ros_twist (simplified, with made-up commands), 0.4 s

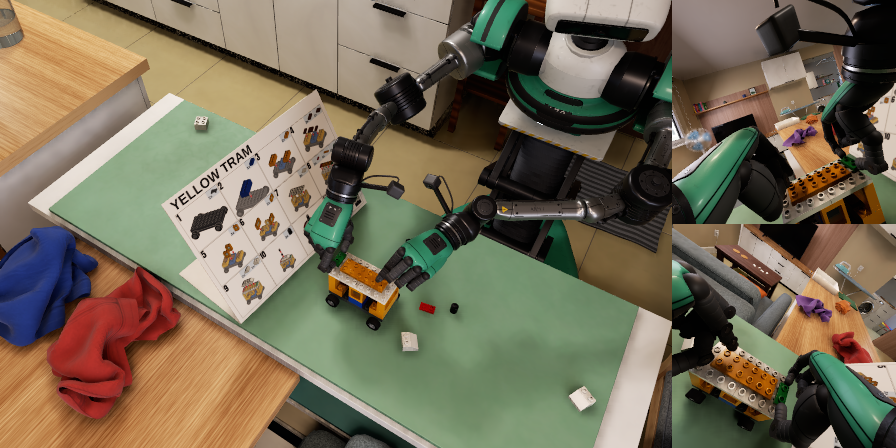R 759 -232 113, -4 9 -100, 100 -2 -4, 16, tips 17 25 107, 17 67 108, 6 45 62, -10 43 55, -22 42 50. L 768 -129 144, 53 -43 -73, -79 4 -61, 0, tips 21 -44 80, 17 -48 124, 6 -44 74, -10 -40 66, -22 -39 59. Base. Camera 1292 96 1017, -53 -33 -78, -53 85 0

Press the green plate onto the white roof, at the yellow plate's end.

right_twist: {linear: {x: 0.000, y: 0.001, z: -0.010}, angular: {x: 0.00, y: 0.00, z: 0.00}}
right_gripper: {position: 0.000}
right_thumb: {thumb_x: 0.000, thumb_y: 0.000, thumb_z: 0.000}
right_index: {index_x: 0.000, index_y: 0.000, index_z: 0.000}
right_middle: {middle_x: 0.000, middle_y: 0.000, middle_z: 0.000}
right_ring: {ring_x: 0.000, ring_y: 0.000, ring_z: 0.000}
right_little: {little_x: 0.000, little_y: 0.000, little_z: 0.000}
left_twist: {linear: {x: 0.000, y: 0.000, z: 0.000}, angular: {x: 0.00, y: 0.00, z: 0.00}}
left_gripper: {position: 0.000}
left_thumb: {thumb_x: 0.000, thumb_y: 0.000, thumb_z: 0.000}
left_index: {index_x: 0.000, index_y: 0.000, index_z: 0.000}
left_middle: {middle_x: 0.000, middle_y: 0.000, middle_z: 0.000}
left_ring: {ring_x: 0.000, ring_y: 0.000, ring_z: 0.000}
left_little: {little_x: 0.000, little_y: 0.000, little_z: 0.000}
cmd_vel: {linear: {x: 0.000, y: 0.000}, angular: {z: 0.000}}
